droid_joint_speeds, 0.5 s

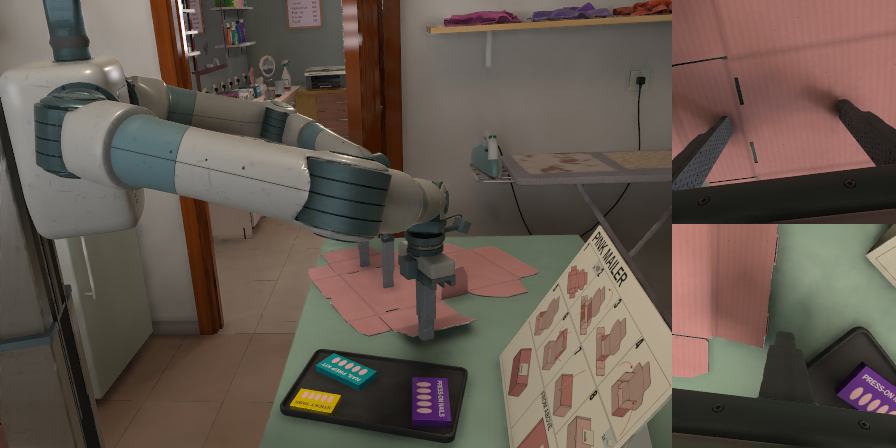R joints 80 43 -101 96 80 -73 49, 615 -264 44, 0 0 -100, 10 -99 0, 0. L joints 75 23 -96 85 77 -77 70, 636 95 15, 0 0 -100, 10 -99 0, 128. Torso joints 795. Base. Camera 228 -1166 610, 23 92 -33, 96 -26 -6

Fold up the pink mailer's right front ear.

[-0.05, -0.16, -0.03, 0.25, -0.14, -0.02, 0.44, 1.00, 0.00, 0.00, 0.00, -0.01, 0.00, 0.00, 0.00, 0.00, 0.000, 0.000, 0.000, 0.000]
